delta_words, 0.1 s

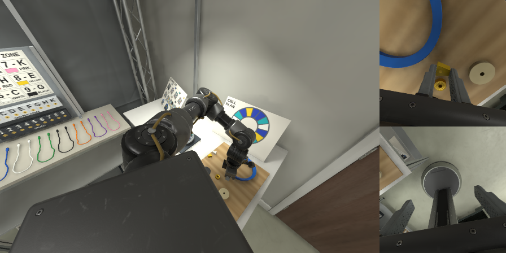R 268 388 -67, 0 100 0, 39 0 -92, 110. L 212 667 348, 0 100 0, -38 0 -93, 24. Base. Head 67 41. Camera 720, 0 66 75, 100 0 0

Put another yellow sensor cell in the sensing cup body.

R right 0 tipaway 0 L left 33 up 27 away 34 ccw 12 tipleft 1 close 7 B500500500
